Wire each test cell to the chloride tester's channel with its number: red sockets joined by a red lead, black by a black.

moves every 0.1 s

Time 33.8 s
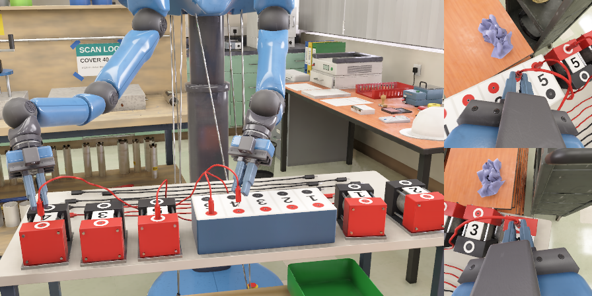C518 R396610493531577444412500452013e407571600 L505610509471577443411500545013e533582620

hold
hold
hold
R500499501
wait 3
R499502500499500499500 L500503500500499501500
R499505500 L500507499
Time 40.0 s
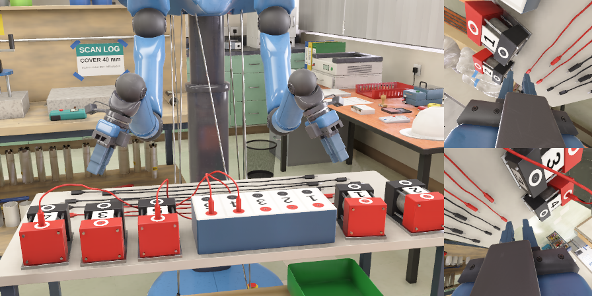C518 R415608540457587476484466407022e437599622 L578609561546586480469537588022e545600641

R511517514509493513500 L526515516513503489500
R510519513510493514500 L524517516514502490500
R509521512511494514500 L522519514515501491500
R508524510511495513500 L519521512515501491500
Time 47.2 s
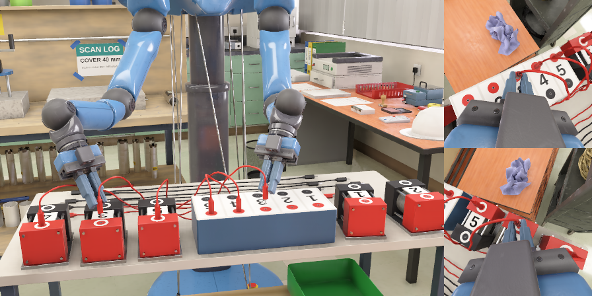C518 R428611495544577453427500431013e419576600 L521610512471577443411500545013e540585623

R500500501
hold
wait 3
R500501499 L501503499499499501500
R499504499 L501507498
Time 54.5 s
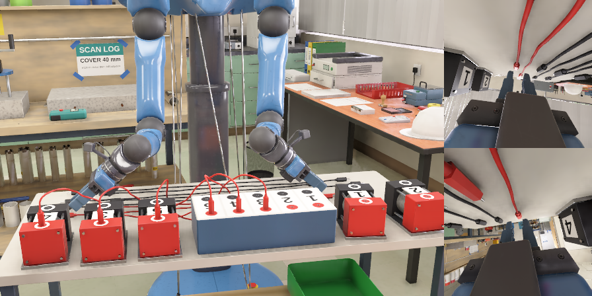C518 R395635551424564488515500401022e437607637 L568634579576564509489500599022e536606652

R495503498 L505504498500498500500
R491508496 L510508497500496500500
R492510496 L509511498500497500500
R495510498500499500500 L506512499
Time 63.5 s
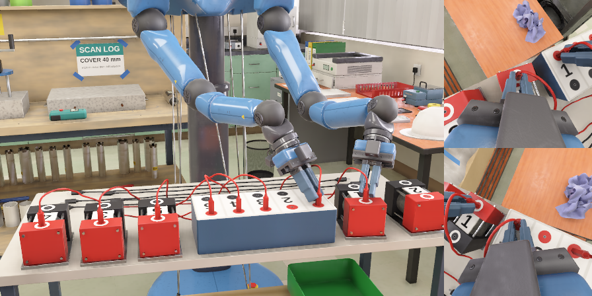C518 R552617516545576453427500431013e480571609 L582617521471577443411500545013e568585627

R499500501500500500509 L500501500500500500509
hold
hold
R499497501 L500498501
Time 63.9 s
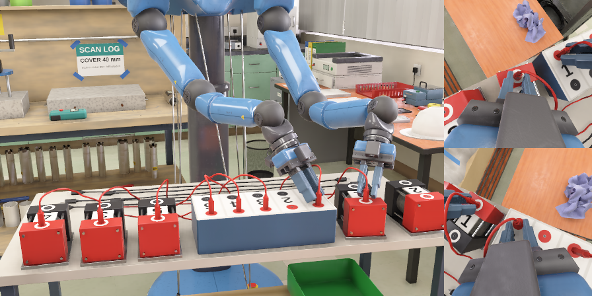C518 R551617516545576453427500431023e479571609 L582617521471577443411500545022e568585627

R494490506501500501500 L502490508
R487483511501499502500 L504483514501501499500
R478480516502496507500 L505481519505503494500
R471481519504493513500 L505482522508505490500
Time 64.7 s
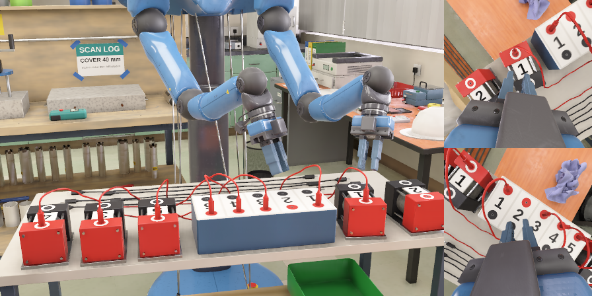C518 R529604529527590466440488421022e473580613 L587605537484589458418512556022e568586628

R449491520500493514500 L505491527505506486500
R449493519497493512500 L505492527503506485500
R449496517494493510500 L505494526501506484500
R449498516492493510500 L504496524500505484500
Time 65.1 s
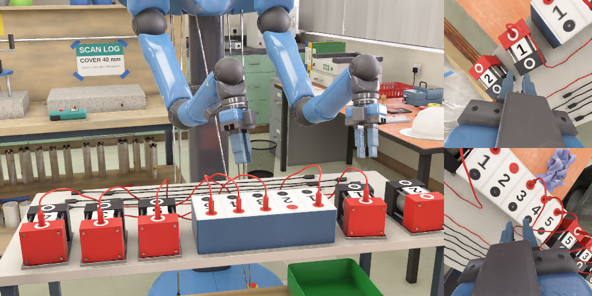C518 R507601538514592464452475416022e466589618 L589602549502593462428527564022e564591633

R448499515491494512500 L504498524501505484500
R448501515491494513500 L505500524502505485500
R449503515493494515500 L505502523504506485500
R450504514496494517500 L504502523506506485500
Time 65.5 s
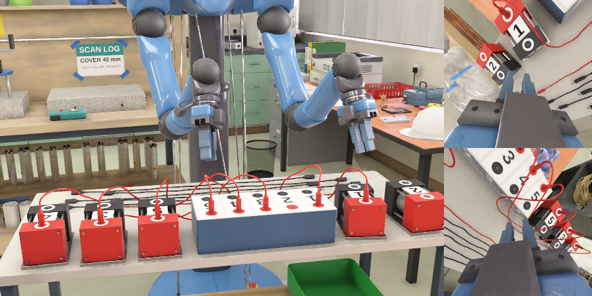C518 R484601545501589453466456417022e457600629 L592601559520591464442541570022e559598640

R452506513498494518500 L504504523507505486500
R454507512500495518500 L504506522508505487500
R457508512502496519500 L503507521509505487500
R459509511503496519500 L503508520509505488500
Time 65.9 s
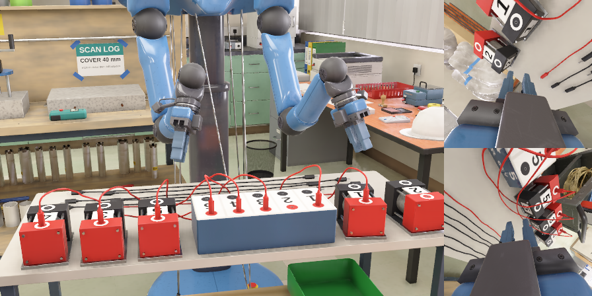C518 R464604551481586453486450415022e451605636 L593604569537589472457543579022e555602645

R461510511504496518500 L503510520510505488500
R462511511505496517500 L504511519511504488500
R463513511506497517500 L503513519512504489500
R465515510507497517500 L502514518512504490500
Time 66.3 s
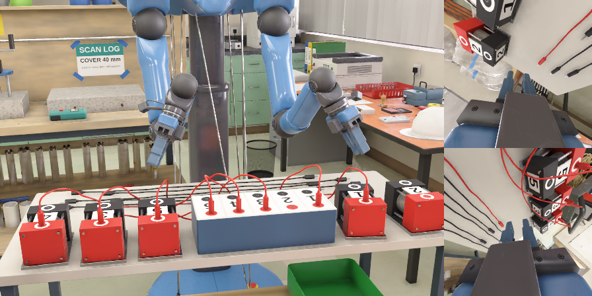C518 R447609557461582458504456411022e447608642 L595609578551584482470536588022e551605651

R467516510508498516500 L502516517513503491500
R469518510509499516500 L502518516514503492500
R471520509511500515500 L502521514514502492500
R474522508512501514500 L502523513514501492500
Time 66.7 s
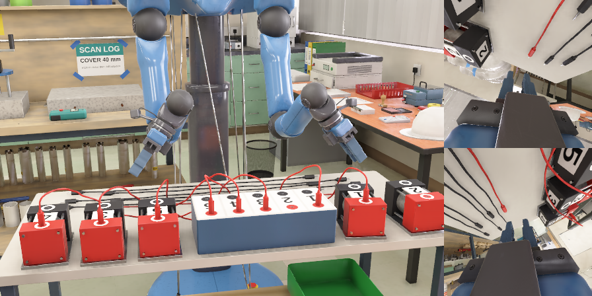C518 R433617561443576468515472405022e444610647 L596617585561579497479521595022e548608656

R478524507512502513500 L502525511514502492500
R482525506512502512500 L502527509513502491500
R487524505511502511500 L502526506511502491500
R492521503509502509500 L502523503508503493500
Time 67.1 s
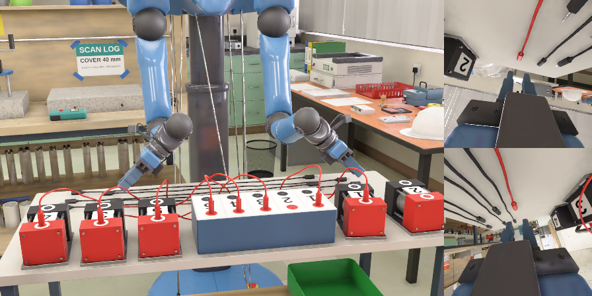C518 R425628564429569484515493401022e443610647 L597628589572569510483504598022e546609659

R496517501506501507500 L501518501505503495500
R498513500503500504500 L501513501503502497500
R499507500 L500507501
R500502501 L500502500
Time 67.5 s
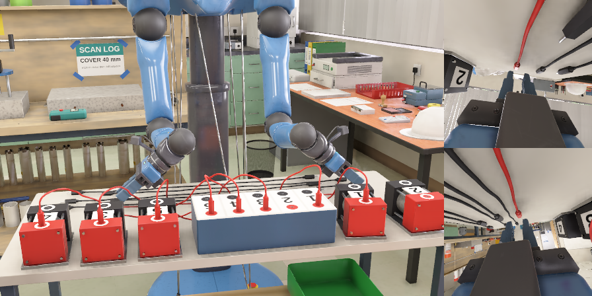C518 R423634564424564489515500401022e444609646 L598634589576564511486499599022e545609661

R500500501500500500500
hold
R500500499 L501500500
R496503497 L505503498499500499500
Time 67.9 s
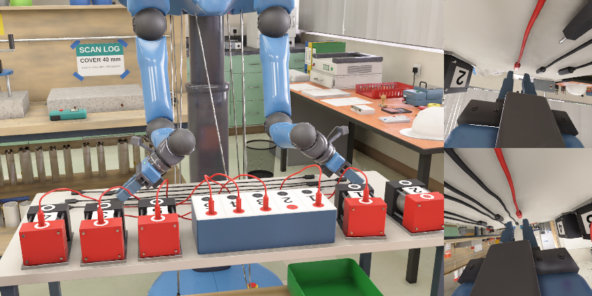C518 R423634564424564489515500401022e444609646 L598635589576565511486500599022e545609661

R492507496 L509507497
R492511497500500501500 L508511498
R494512499 L505512500
R497509500 L503509501
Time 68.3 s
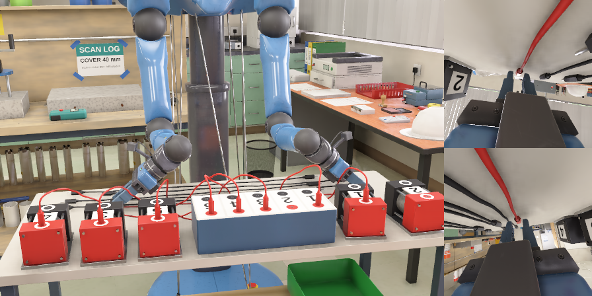C518 R420639563424564489515500401022e443609646 L601639588576564510486500599022e546609661

R499505500 L501505501
hold
hold
R500503500
hold
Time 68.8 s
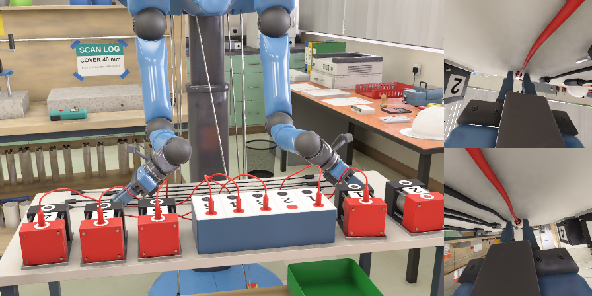C518 R420640563423563489515500401022e443609646 L601640588576564510486501599022e546609661

R500503500500500499478 L499501500500500500478
hold
hold
hold
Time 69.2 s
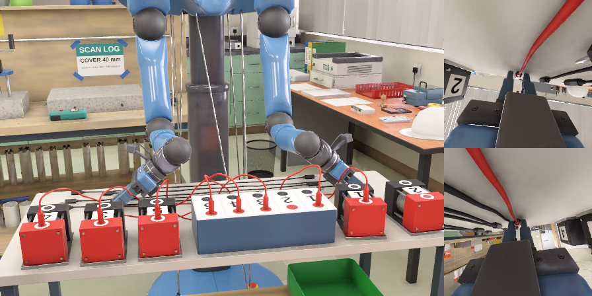C518 R420640563423563489514501401013e443609646 L601640588576564510486501599019e546609661

hold
hold
R500501499 L500499498
R502491500499500498500 L500490499499499501500
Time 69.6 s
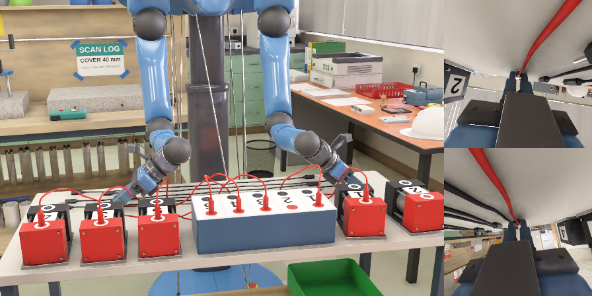C518 R420639563424564489514500401013e443609646 L601640588576564510486501599013e546609661

R504480500497500497500 L499479500498498502500
R509470500493499493500 L498469500495497506500
R515465499490499489500 L498463499491495509500
R520465497488498487500 L500463496488494510500
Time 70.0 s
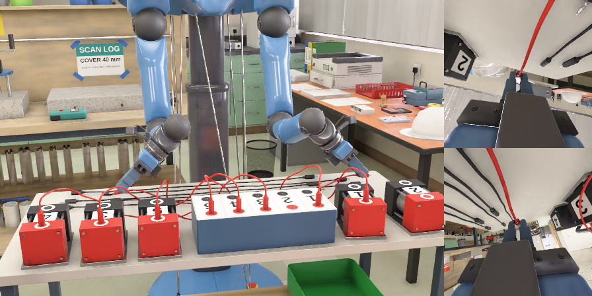C518 R425626562433571480515486402013e443610647 L600626588568573507480509598013e547609659

R523468494487498487500 L502466491487495510500
R526471491487499487500 L504469487486497509500
R529473489488499487500 L505471485486497508500
R532476489489500486500 L506474484486496508500
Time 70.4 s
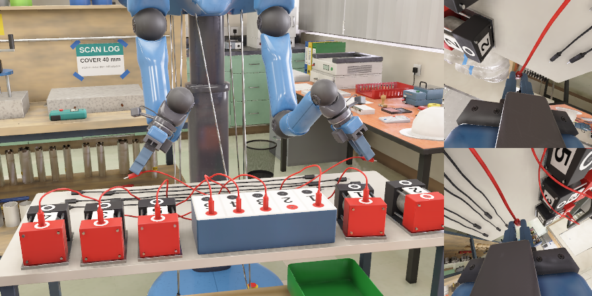C518 R437613558448578464512464407013e445609645 L602612582557582495472526592013e551606652

R533478489490501485500 L507476483486496508500
R534480488491502484500 L508479482486496509500
R536482488492502483500 L508481481487495510500
R537484487494503483500 L508483480488494510500
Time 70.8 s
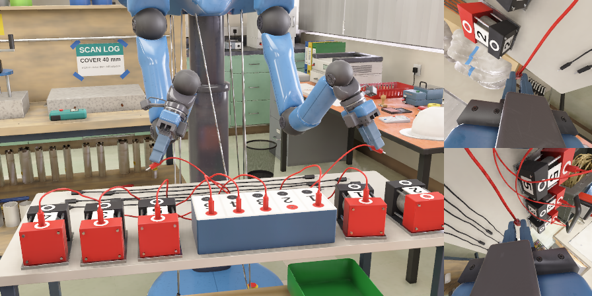C518 R453604553467582454498451413013e449606639 L605603573546587481460539583013e557601645

R537485486495503482500 L509485479489494511500
R538487486496503482500 L510487478489495512500
R540488486497504482500 L510489477490494513500
R542489485498505482500 L510490477491494513500
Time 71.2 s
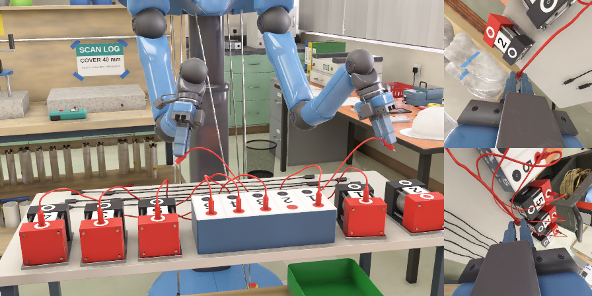C518 R470599546487586451479449417013e453602631 L609598563531591471445542572013e564595638

R543490484500505482500 L510492477492494513500
R545491484502505483500 L510494477494494515500
R547493483505505483500 L509496477496494516500
R549495482507506485500 L509498478497494515500
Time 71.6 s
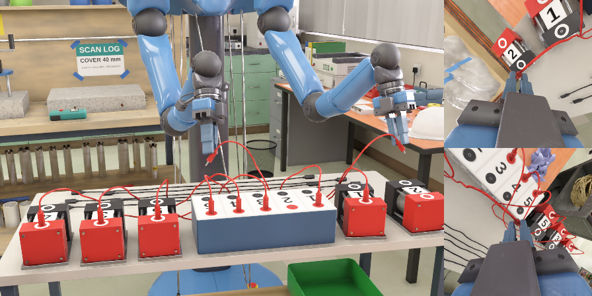C518 R491595538505589455460461417013e460595622 L613595553513593467430532564013e573586631

R549497481509506487500 L509500478498494515500
R549500481511506488500 L509502478497494516500
R549503480510507489500 L509503478496494515500
R548506479506508488500 L509505477494493514500
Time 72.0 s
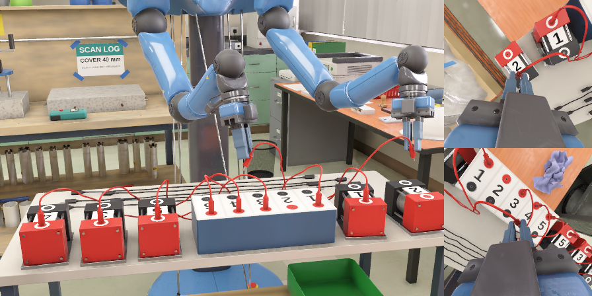C518 R513596529518593467446481418013e468581611 L617597542494593463418517555013e581576626

R547508478502508486500 L509508478492493513500
R541510479498507484500 L508510479491493512500
R534512480495507484500 L507511480490492512500
R526514483495507485500 L505512483490493511500
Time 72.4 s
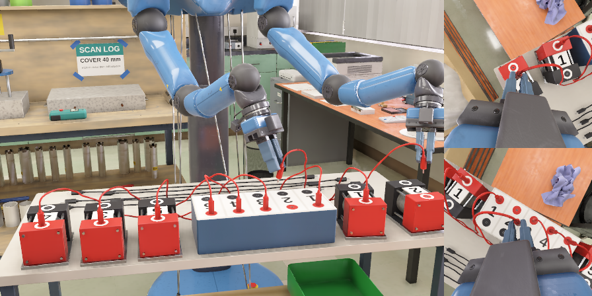C518 R530601519534586462434493425013e472575608 L621602533481584450410506544013e586571626

R519514486495506486500 L504513486491494509500
R512515489495505489500 L502513489493495507500
R507514492496504492500 L501512492495496506500
R504512494498503495500 L501510495497497503500
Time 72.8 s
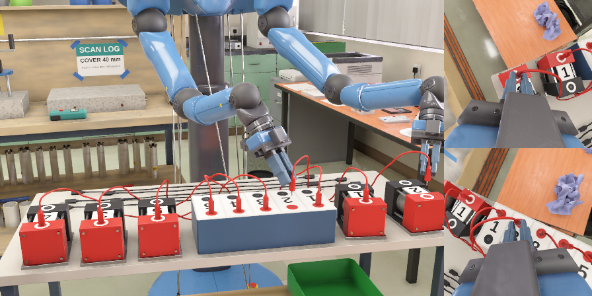C518 R535607515544577454428500431013e471578610 L622607528476577441407500537013e588571627

R502510496499501498500 L501508497
R500507498499500499500 L500507499
R499505500 L500504499500500500500
R499503500 L500503500
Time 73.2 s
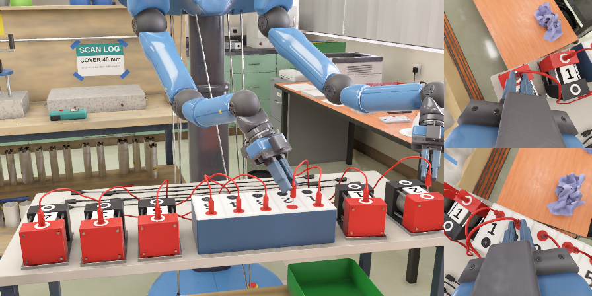C518 R536610514545576453427500431013e471579610 L622610528477577440407500537013e588571627

R500501500
L500500501
hold
hold
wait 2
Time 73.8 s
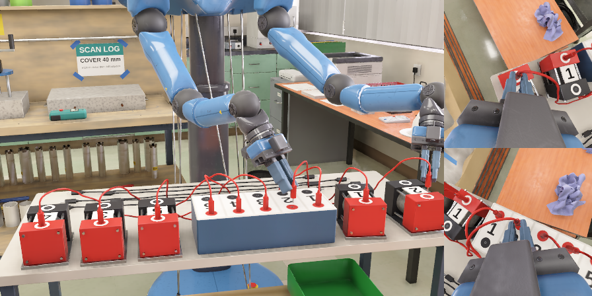C518 R536610514544576453428500431013e471579610 L622610528477577440407500537013e588571627

R499502500 L499503499
R498505500501500500500 L499507498
R498506500 L500507499
R499505500 L500506500
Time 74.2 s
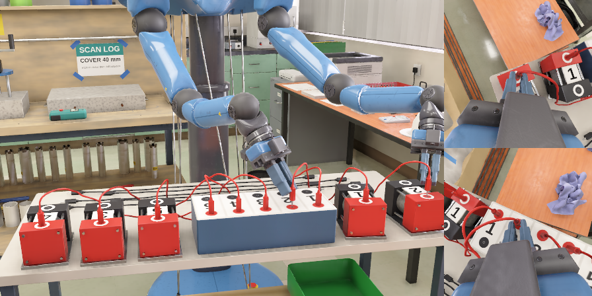C518 R535612514544577454428501431013e471579610 L622613527477577440407500537013e588571626

R500506500 L500506501
R500506500 L500506501
R500504501 L500504501
hold
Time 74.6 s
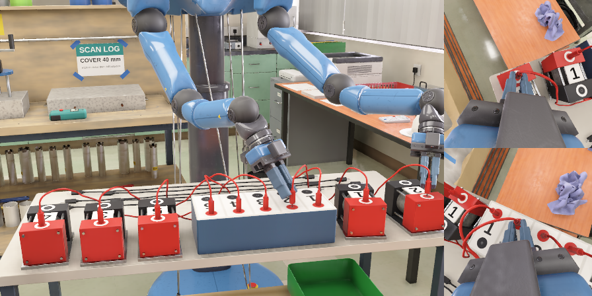C518 R535614514545576453427501431013e470579610 L622614527477576440407500537013e588571627

hold
R500509500501500501500 L499509500
R500515500502500502500 L499515500502500500500
R500517500 L499517500
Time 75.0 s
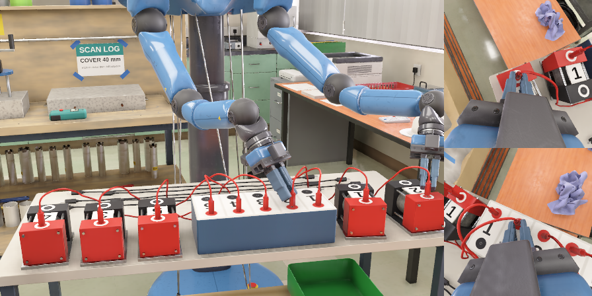C518 R535615514545576453427500431013e471579610 L622616527477576439407501536013e588571626

R501521500503500503500 L499520499504500500500
R501522500 L499521499
R501520499 L499520499
hold
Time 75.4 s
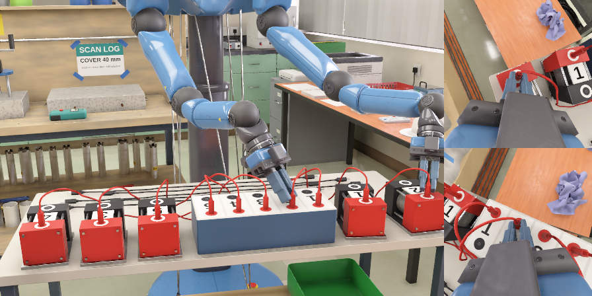C518 R535616514544576453427500431013e471578609 L622617527477576439407501536013e588570626

L499519499
R500513500 L499513500504501500500
R500506500503500502500 L499507500503501500500
R500503500502500501500 L499503500502500501500
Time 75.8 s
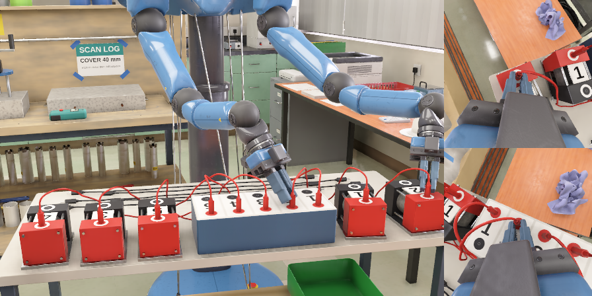C518 R535616514544577454427500431013e471579610 L622617527477577440407501537013e588571626

R500500500 L499501500
hold
L499500500
hold
